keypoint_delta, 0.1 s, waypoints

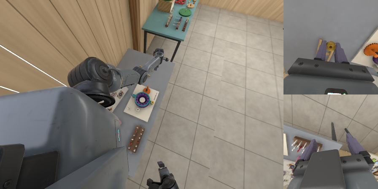R 127 735 -234, 0 100 0, 17 0 -98, 94. L 151 831 640, 0 100 1, -25 1 -97, 28. Base. Head 80 68. Camera 955, 0 93 37, 100 0 0

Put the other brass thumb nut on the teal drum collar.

R498500499 L499501499506499527492499473 B459465519 E500500
